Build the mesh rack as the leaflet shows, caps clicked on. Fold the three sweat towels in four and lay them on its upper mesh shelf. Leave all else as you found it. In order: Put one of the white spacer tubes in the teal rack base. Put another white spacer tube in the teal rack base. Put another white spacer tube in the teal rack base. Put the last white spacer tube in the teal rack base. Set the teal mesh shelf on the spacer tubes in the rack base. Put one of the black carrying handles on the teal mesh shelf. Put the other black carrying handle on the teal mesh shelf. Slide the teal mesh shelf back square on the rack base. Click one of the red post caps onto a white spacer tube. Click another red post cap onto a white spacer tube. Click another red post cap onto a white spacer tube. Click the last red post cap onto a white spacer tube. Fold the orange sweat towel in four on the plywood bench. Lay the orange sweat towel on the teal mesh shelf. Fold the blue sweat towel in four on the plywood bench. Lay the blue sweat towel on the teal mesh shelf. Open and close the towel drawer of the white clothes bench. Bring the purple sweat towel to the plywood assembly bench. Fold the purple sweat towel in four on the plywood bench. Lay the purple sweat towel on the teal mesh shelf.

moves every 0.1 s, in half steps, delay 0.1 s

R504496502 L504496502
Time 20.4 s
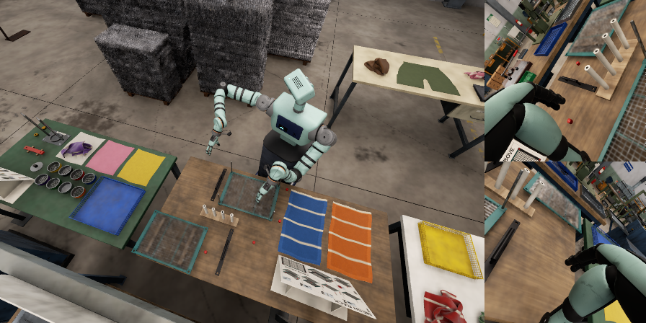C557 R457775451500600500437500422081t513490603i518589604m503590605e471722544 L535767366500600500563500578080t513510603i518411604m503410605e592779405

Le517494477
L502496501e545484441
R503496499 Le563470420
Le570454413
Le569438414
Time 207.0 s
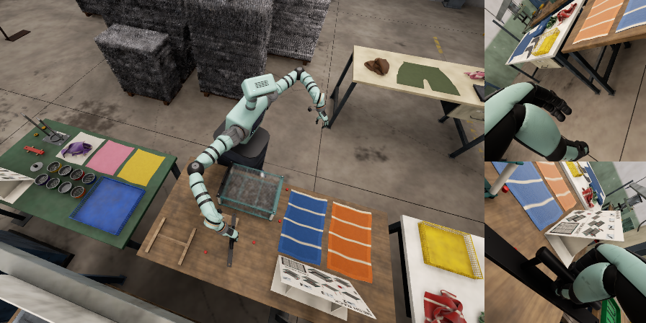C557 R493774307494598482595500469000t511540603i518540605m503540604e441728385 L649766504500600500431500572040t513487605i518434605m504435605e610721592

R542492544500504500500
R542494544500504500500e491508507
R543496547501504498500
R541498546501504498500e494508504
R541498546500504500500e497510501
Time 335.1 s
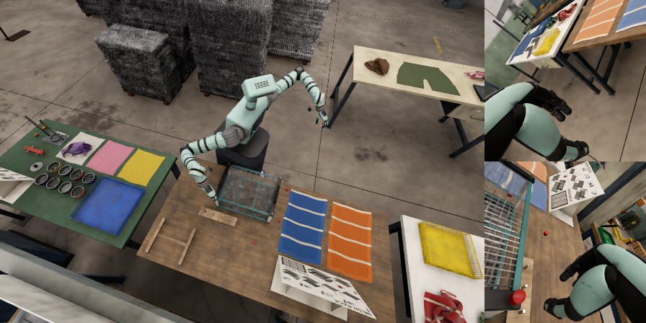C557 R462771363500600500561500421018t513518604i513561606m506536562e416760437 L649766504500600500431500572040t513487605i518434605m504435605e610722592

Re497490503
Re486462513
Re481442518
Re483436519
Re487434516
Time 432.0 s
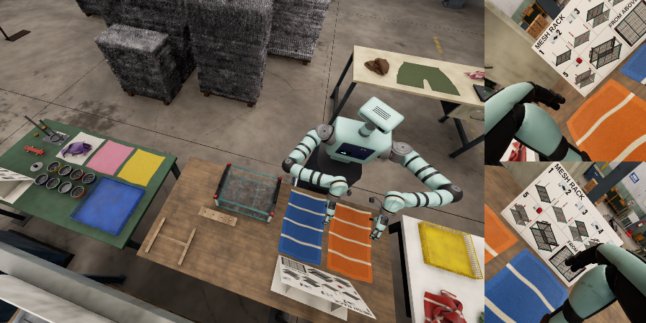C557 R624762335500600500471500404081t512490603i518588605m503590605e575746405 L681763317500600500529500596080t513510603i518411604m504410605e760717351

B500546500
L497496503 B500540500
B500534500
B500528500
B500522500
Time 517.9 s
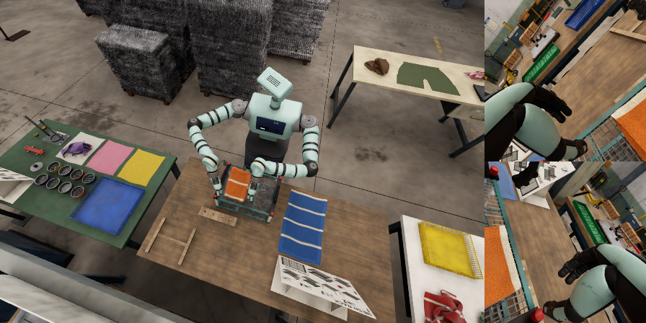C557 R472764369501600501523500403036t513515604i518564605m503564605e433723459 L518764363500600500521500598036t513485604i517436605m503436605e598730390

R495496461499520502500 L521496496500472500500
R497496466497518501500 L519498497500474500500
R498498475498514499500 L514498497500480500500
R498496484500510500500 L511496500500486500500
R499496491499506502500 L508496501500492500500
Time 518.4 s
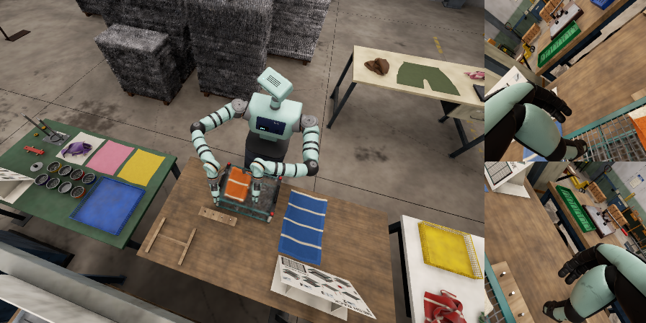C557 R470764360501600500507500400036t513515604i518564605m503564605e438723451 L523764361500600500498500600036t513485604i517436605m503436605e598727390

R502496496 L504496502500496500500
hold
hold
hold
B500502500
B499506498
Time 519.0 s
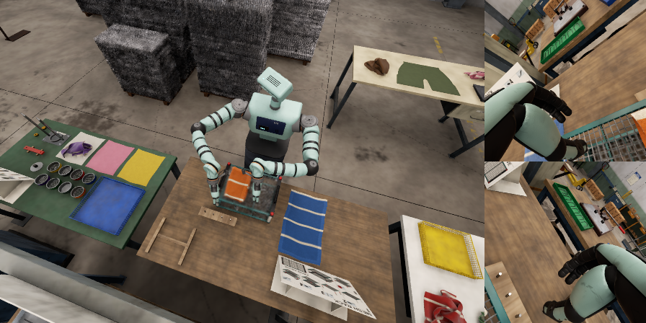C557 R469764358500600500505500400036t513515604i518564605m503564605e439723450 L523763361500600500495500600036t513485604i517436605m503436605e597726390

B498512496
B497519494
B495526492
B494532490
B494538488
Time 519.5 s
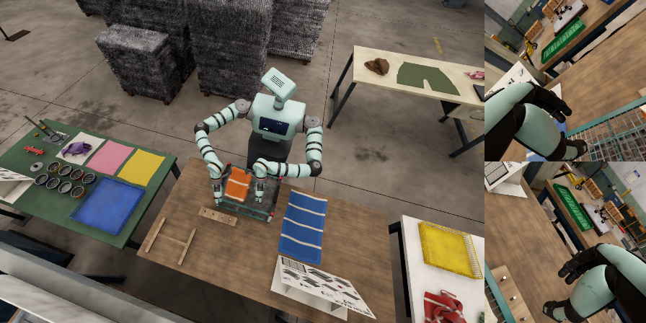C557 R475764359500600500503500400036t513515604i518564605m503564605e447723451 L529764361500600500497500600036t513485604i517436605m503436605e604726388

B493543486
B492549485
B491553484
B491557482
B491561481
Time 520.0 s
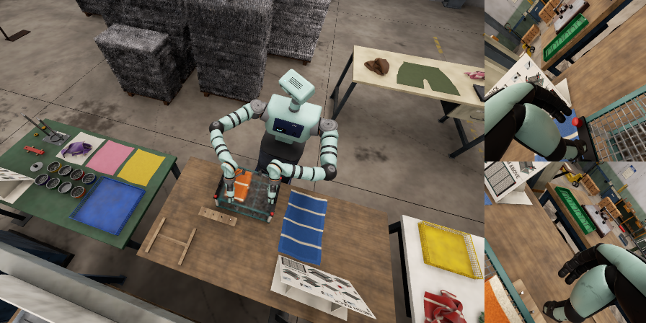C557 R493764360500600500498500400036t513515604i518564605m503564605e470723453 L547764359500600500503500600036t513485604i517436605m503436605e623726382

B490564480
L504498500 B489566480
B489568479
B489569478
B489570478
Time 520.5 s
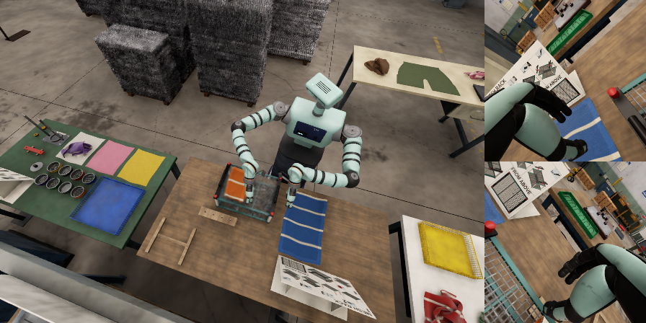C557 R519764359500600500490500401036t513515604i518564605m503564605e503723455 L573764354500600500510500599036t513485604i517436605m503436605e650726371

B490569479
B490569479
B489568479
B489566479
B490562480
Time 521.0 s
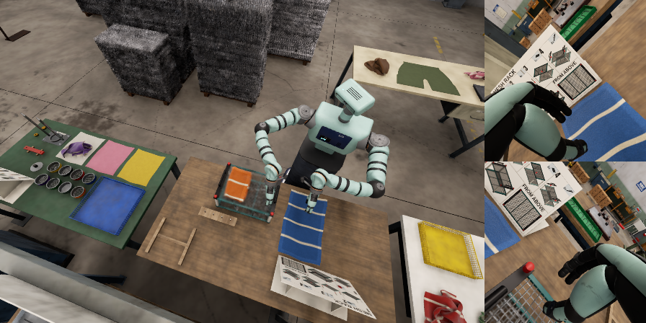C557 R546764356500600500481500402036t513515604i518564605m503564605e538723453 L599764346500600500519500598036t513485604i517436605m503436605e678726357

B491559481
B491556483
B492552484
B492547485
B493542487
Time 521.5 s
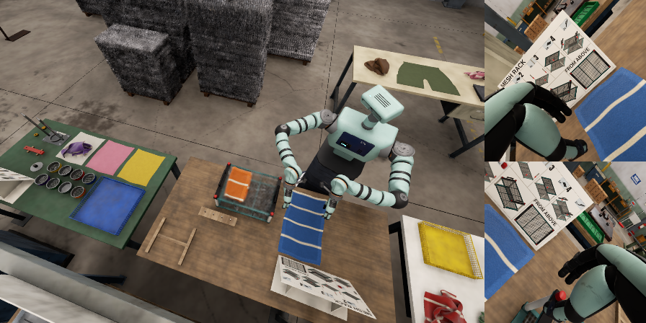C557 R569764352500600500474500403036t513515604i518564605m503564605e568723449 L621764339500600500526500597036t513485604i517436605m503436605e700726344

B494536489
B495530491
B496524492
B497518494
B498511497
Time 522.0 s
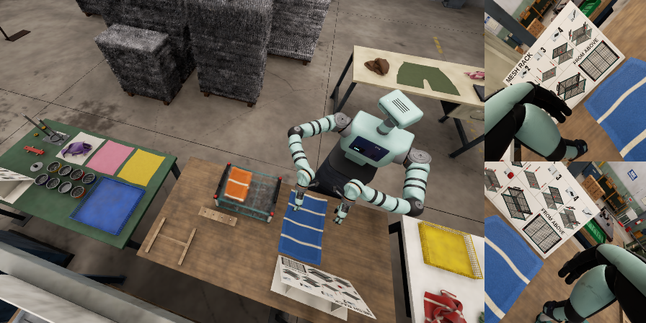C557 R583764349500600500470500404036t513515604i518564605m503564605e585723446 L634763333500600500530500596036t513485604i517436605m503436605e713726335

hold
hold
hold
hold
hold
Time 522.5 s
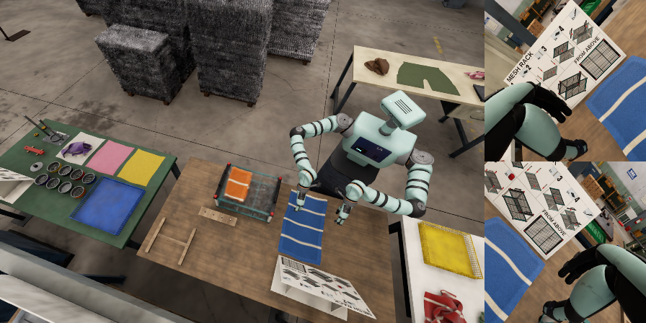C557 R584764349500600500470500405036t513515604i518564605m503564605e587723445 L635764333500600500530500595036t513485604i517436605m503436605e715726334

hold
hold
hold
hold
hold
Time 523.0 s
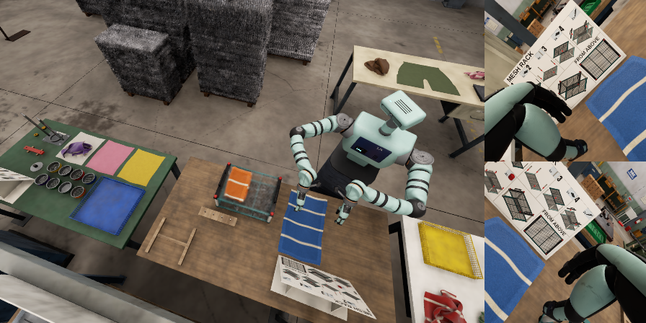C557 R584764349500600500470500405036t513515604i518564605m503564605e587723445 L636764333500600500530500595036t513485604i517436605m503436605e715726334

R502508501e501518494 L502508501e498502499
R503524499e497542492 L503524499e496508494
R503540499e492560492 L503540499e496518489
R502550501501500498500e490566493 L501548498e495524487
R500548500e490564493 L500548500501500498500e495524487
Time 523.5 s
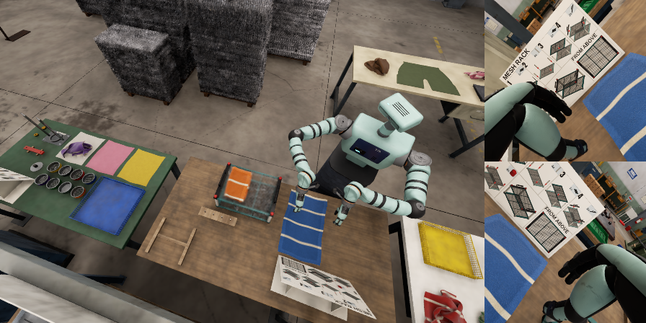C557 R584770349500600500470500405036t513515604i518564605m503564605e586731445 L636770333500600500530500595036t513485604i517436605m503436605e715728333

R502542501e490558493 L504542502e494524489
R504534502e490552493 L506532502e497520488
R506530502e490550493 L505530504e494516489
R505522504499500502500e490548493 L505524504499500502500e494510489
Re492532494 Le496494494
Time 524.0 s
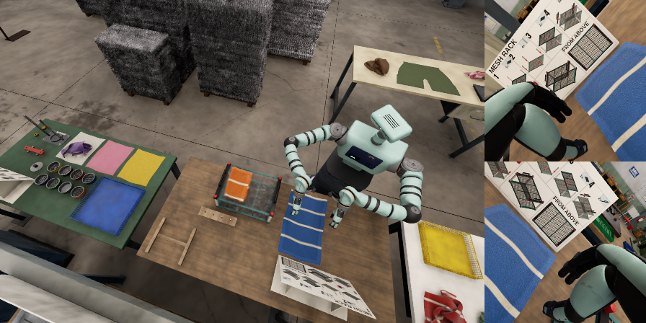C557 R584783349501600500470501405036t513515604i518564605m503564605e583746444 L636783333501600501530499595036t513485604i517436605m503436605e713734329

R504496502
L504492502
hold
hold
L502502501
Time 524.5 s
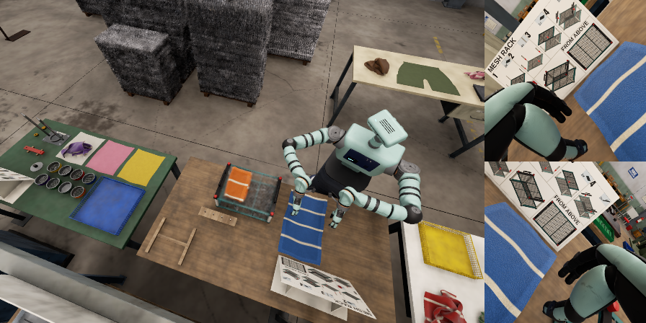C557 R584783349500600500470500405036t513515604i518564605m503564605e582750444 L636783333500600500530500595036t513485604i517436605m503436605e713732328

R502510501 L500510500
R502520501 L502520501
R502534501 L504534502
R502546501 L504546500
R502552501 L503554499
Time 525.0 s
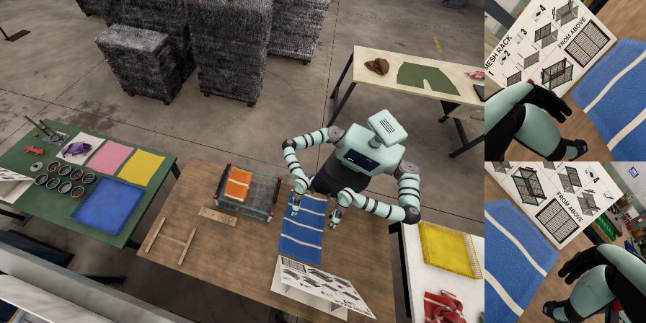C557 R584789349500600500470500405036t513515604i518564605m503564605e582752445 L636788333500600500530500595036t513485604i517436605m503436605e713735328

R502554501 L503556499
R501556503 L504558502
R502554501 L504556502
R502546501 L503546499
R501536503 L503536499
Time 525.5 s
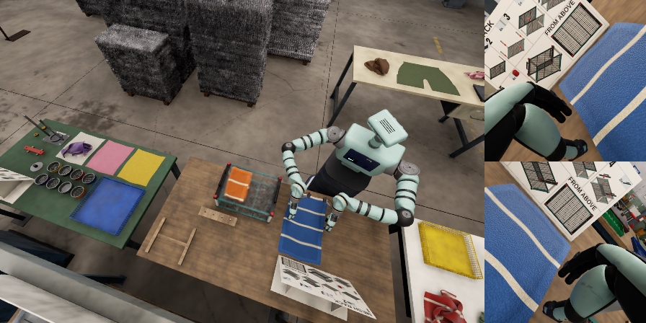C557 R584804349500600500470500405036t513515604i518564605m503564605e583761445 L636804333500600500530499595036t513485604i517436605m503436605e712745328

R502524501 L504526502
R502514501 L504514502
R504504502
L502500501
hold
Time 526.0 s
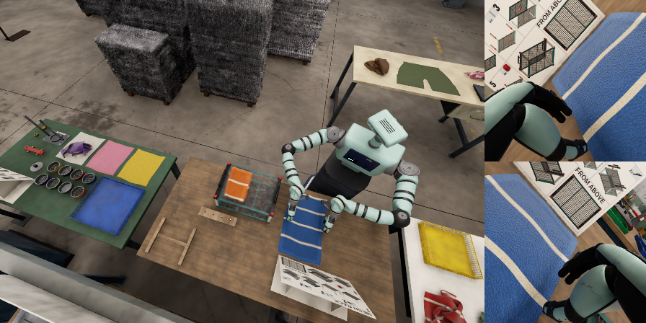C557 R584811349500600500470500405036t513515604i518564605m503564605e584764445 L636811332500600500530500595036t513485604i517436605m503436605e711749328

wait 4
L502496501
hold
hold
R502502501 L502502501
R502506501 L502506501
R502512501 L502512501
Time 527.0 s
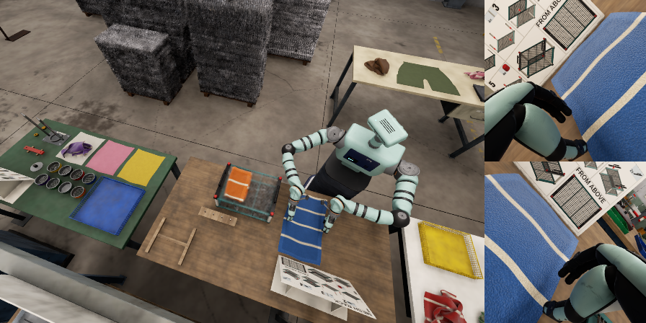C557 R584812349500600500470500405036t513515604i518564605m503564605e584765445 L636812332500600500530500595036t513485604i517436605m503436605e711750328

R502516501 L502516501
R504520502 L501520503
R504522502 L504522502
R502522501 L504522502
R502520501 L502520501
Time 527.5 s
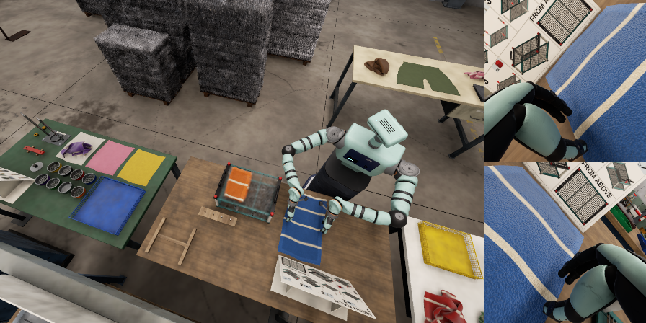C557 R584818349500600500470500405036t513515604i518564605m503564605e584768445 L636818332500600500530500595036t513485604i517436605m503436605e711753329

R504520502 L502520501
R504520502 L502520501
R502518501 L502516501
R502514501 L502512501
R504508502 L504508502
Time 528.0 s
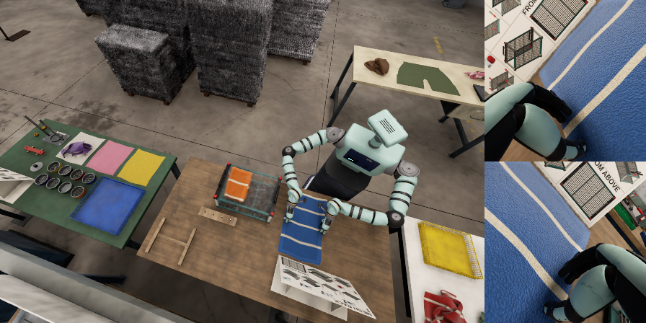C557 R583824349500600500470500405036t513515604i518564605m503564605e586771445 L635824332500600500530500595036t513485604i517436605m503436605e710757330

R504502502 L504504502
R502500501
L502498501
Rm501500500
hold
L502498501
L502500501
R502500501 Li501501501
R502502501 L502502501t500501501
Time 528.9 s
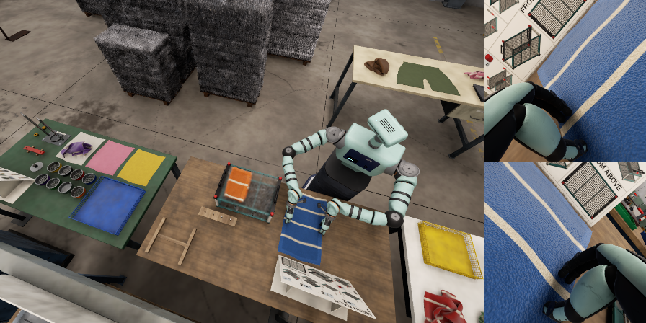C557 R584825349500600500470500405036t513515604i518563605m504564605e586772445 L635825332500600500530500595036t513485604i517436605m503436605e710759330

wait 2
R502502501m500500501
Lm501500500
Rm499500501 Li500500499
R501504503
Rt501500500
R501502503i500501501
Lt500501499m499500500
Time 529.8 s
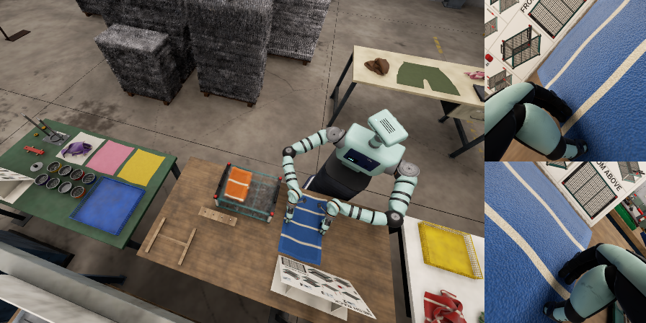C557 R584825349500600500470500405036t512515604i518564606m503564606e586772445 L635825332500600500530500595036t513485605i518436605m504436605e710759330

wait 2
Rt501499501 L502502501
Li500501501m500500501
Rt501502501i500495500m500496500 Lt500498501i500502501m500502501
Rt500506500i500493500m500494500 Lt500496500i500504500m500505500
Rt500507499i500492499 Li500506500
Rt500507499i500492499m500494499 Lt500495500i500506500m500506500
Rt500506500i500493500m500494500 Li500505500m500505500
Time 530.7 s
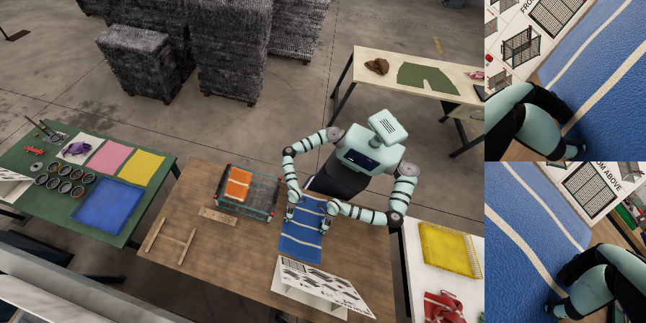C557 R584825349500600500470500405028t512518605i518558606m503559605e586772445 L635825332500600500530500595031t512483604i518439605m503440605e710759330

Lt500496500i500506500m500505500
Rt500505500i500494500m500496500 Lt500496500i500506500m500505500
Rt500506499i500492499m500495500 L502504501t500495500i500506500m500505500
R500502500t500507499i500492499m500495500 Li500507500m500505500
Ri500493499m500495500 Lt500495500i500507500m500506500
